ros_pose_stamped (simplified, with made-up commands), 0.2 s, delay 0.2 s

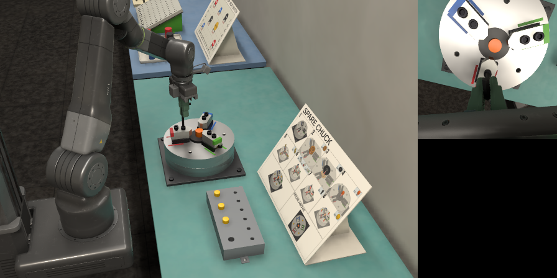R 400 351 203, 1 0 -100, 33 -94 0, 8. Base. Camera 195 -969 1051, 17 79 -59, 98 -22 0
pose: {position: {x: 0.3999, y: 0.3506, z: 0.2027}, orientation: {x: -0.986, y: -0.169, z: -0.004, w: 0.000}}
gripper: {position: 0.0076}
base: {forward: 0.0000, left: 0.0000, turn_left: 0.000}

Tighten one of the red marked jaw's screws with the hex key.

pose: {position: {x: 0.3995, y: 0.3447, z: 0.2031}, orientation: {x: -0.961, y: 0.276, z: -0.001, w: 0.000}}
gripper: {position: 0.0000}
base: {forward: -0.0001, left: -0.0001, turn_left: 0.000}
